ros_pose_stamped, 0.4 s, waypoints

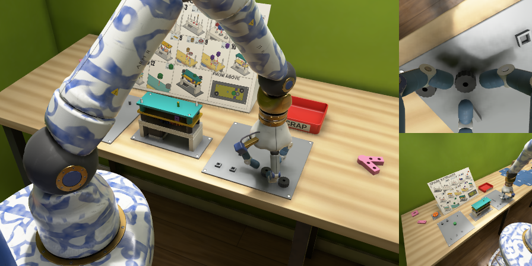R 391 -282 16, 1 0 -100, 90 43 1, 34, tips 0 -23 133, 22 13 132, -22 13 132. Base. Camera -343 -363 694, 75 25 -62, 31 -95 -1
pose: {position: {x: 0.3911, y: -0.2825, z: 0.0157}, orientation: {x: 0.536, y: 0.844, z: 0.000, w: 0.005}}
gripper: {position: 0.0338}
thumb: {thumb_x: 0.0000, thumb_y: -0.0233, thumb_z: 0.1326}
index: {index_x: 0.0222, index_y: 0.0128, index_z: 0.1324}
middle: {middle_x: -0.0222, middle_y: 0.0130, middle_z: 0.1323}
base: {forward: 0.0000, left: 0.0000, turn_left: 0.000}

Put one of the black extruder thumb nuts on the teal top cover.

pose: {position: {x: 0.3913, y: -0.2820, z: 0.0053}, orientation: {x: 0.536, y: 0.844, z: 0.000, w: 0.003}}
gripper: {position: 0.0226}
thumb: {thumb_x: 0.0000, thumb_y: -0.0187, thumb_z: 0.1327}
index: {index_x: 0.0160, index_y: 0.0096, index_z: 0.1324}
middle: {middle_x: -0.0159, middle_y: 0.0088, middle_z: 0.1324}
base: {forward: 0.0002, left: 0.0000, turn_left: 0.000}
